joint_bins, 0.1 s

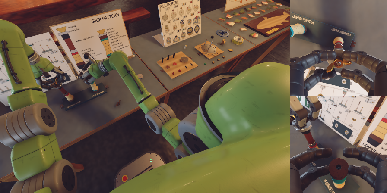R joints -6 -9 73 50 63 -80 69, 654 14 963, 56 66 -50, 76 -64 0, 16, tips 18 -17 128, 18 15 127, -18 23 130, -18 -24 130. L joints -5 39 57 18 64 -153 -5, 644 153 978, 1 0 -100, -28 96 0, 8, tips 19 13 131, 18 -11 130, -18 -12 131, -18 12 131. Torso joints 623. Base. Camera 94 -35 1456, 46 -27 -85, -51 -86 0

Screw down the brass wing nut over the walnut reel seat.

128 127 128 128 128 129 127 32 128 128 128 128 128 128 128 128 128 128 128 128 128 127 129 128 126 129 85 17 128 128 128 128 128 128 128 128 128 128 128 128 128 128 128 128
